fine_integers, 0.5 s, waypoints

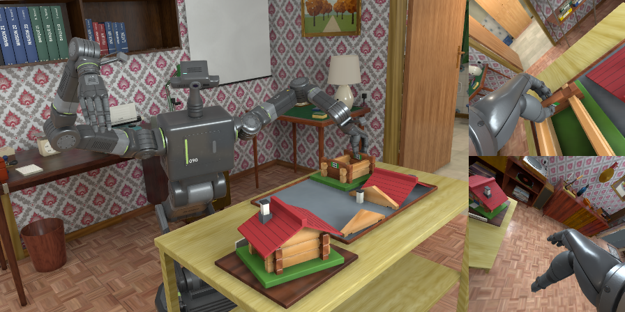R 432 -373 1208, 0 0 -100, 100 0 0, 96, tips 15 -12 123, 21 106 124, 4 106 125, -13 107 122, -28 104 102. L 301 622 895, 2 1 -100, 21 -98 0, 13, tips 15 -31 124, 24 -59 126, 7 -60 125, -10 -42 56, -22 -42 51. Base. Camera 1613 -444 1445, -89 34 -31, 38 92 -7
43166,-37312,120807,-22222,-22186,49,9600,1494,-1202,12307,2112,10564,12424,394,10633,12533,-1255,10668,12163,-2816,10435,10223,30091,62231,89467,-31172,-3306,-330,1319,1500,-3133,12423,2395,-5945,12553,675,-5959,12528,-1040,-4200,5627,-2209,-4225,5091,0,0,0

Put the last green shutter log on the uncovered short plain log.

43158,-37344,120801,-22214,-22179,49,9600,1492,-1200,12307,2112,10562,12425,393,10631,12533,-1256,10666,12164,-2816,10434,10224,30087,62213,89141,-31176,-3303,-321,1797,1514,-2849,12440,2389,-6125,12579,691,-6258,12555,-1060,-4221,5617,-2171,-4225,5075,-7,15,0
